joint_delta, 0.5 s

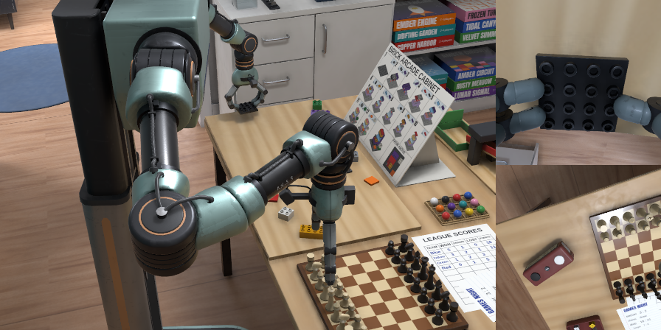R joints -3 72 133 74 -100 -49, 349 -358 326, 0 0 -100, 0 100 0, 126, tips 0 -75 146, 12 74 147, -12 74 147. L joints -36 69 61 92 -49 -16, 197 705 63, 0 0 -100, -93 -36 0, 48, tips 0 34 131, 12 -31 130, -12 -31 131. Torso joints 767. Base. Camera 233 -1289 1107, -2 84 -54, 100 0 -3

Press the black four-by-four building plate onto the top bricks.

R500501500501501501500 L470571723387492781485t500496499i500503499m500502500 B500500500
